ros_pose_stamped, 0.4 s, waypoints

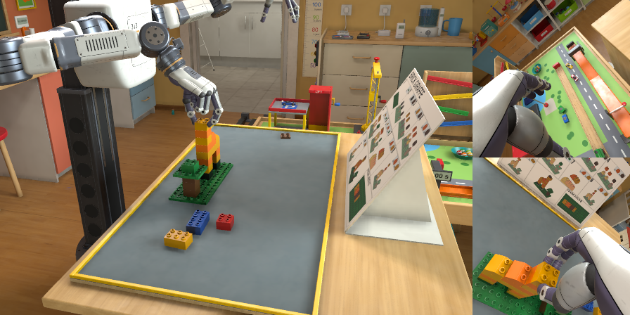R 465 -377 170, 2 0 -100, 100 -2 2, 25, tips 15 27 124, 23 67 125, 6 67 124, -10 42 56, -22 42 51. L 536 302 337, 0 0 -100, -100 0 0, 96, tips 15 12 123, 21 -106 124, 4 -106 125, -13 -107 122, -28 -104 102. Camera 807 -1339 517, -24 88 -40, 97 25 -1
right_pose: {position: {x: 0.4650, y: -0.3774, z: 0.1700}, orientation: {x: 0.713, y: 0.702, z: 0.006, w: 0.005}}
right_gripper: {position: 0.0255}
right_thumb: {thumb_x: 0.0147, thumb_y: 0.0268, thumb_z: 0.1236}
right_index: {index_x: 0.0230, index_y: 0.0673, index_z: 0.1249}
right_middle: {middle_x: 0.0057, middle_y: 0.0673, middle_z: 0.1244}
right_ring: {ring_x: -0.0100, ring_y: 0.0423, ring_z: 0.0560}
right_little: {little_x: -0.0218, little_y: 0.0415, little_z: 0.0509}
left_pose: {position: {x: 0.5364, y: 0.3025, z: 0.3374}, orientation: {x: 0.707, y: -0.707, z: 0.001, w: 0.000}}
left_gripper: {position: 0.0960}
left_thumb: {thumb_x: 0.0151, thumb_y: 0.0120, thumb_z: 0.1231}
left_index: {index_x: 0.0211, index_y: -0.1057, index_z: 0.1242}
left_middle: {middle_x: 0.0040, middle_y: -0.1062, middle_z: 0.1253}
left_ring: {ring_x: -0.0125, ring_y: -0.1069, ring_z: 0.1216}
left_little: {little_x: -0.0281, little_y: -0.1044, little_z: 0.1022}

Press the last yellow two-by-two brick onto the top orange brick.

right_pose: {position: {x: 0.4651, y: -0.3767, z: 0.1703}, orientation: {x: 0.710, y: 0.705, z: 0.001, w: 0.000}}
right_gripper: {position: 0.0350}
right_thumb: {thumb_x: 0.0148, thumb_y: 0.0213, thumb_z: 0.1236}
right_index: {index_x: 0.0232, index_y: 0.0731, index_z: 0.1249}
right_middle: {middle_x: 0.0058, middle_y: 0.0730, middle_z: 0.1246}
right_ring: {ring_x: -0.0100, ring_y: 0.0413, ring_z: 0.0560}
right_little: {little_x: -0.0215, little_y: 0.0415, little_z: 0.0509}
left_pose: {position: {x: 0.5381, y: 0.3014, z: 0.3375}, orientation: {x: 0.707, y: -0.707, z: 0.000, w: 0.000}}
